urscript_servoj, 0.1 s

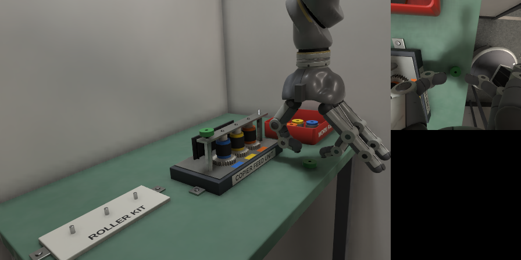R joints -19 39 -50 114 28 54 97, 511 -185 31, 0 0 -100, -98 -21 0, 37, tips 0 -31 157, 30 124 157, 0 29 160, -30 124 157. Torso joints 687. Camera 180 319 276, 79 -54 -30, -58 -81 -9
servoj([-0.3246, 0.6846, -0.8802, 1.9955, 0.4800, 0.9492, 1.6938])
rq_move(193)
set_thumb([0.000, -0.031, 0.157])
set_index([0.030, 0.124, 0.157])
set_middle([0.000, 0.029, 0.160])
set_ring([-0.030, 0.124, 0.157])
set_torso([0.687])

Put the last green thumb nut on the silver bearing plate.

servoj([-0.3065, 0.7059, -0.8575, 2.0008, 0.5154, 0.9203, 1.6808])
set_middle([0.000, 0.030, 0.160])
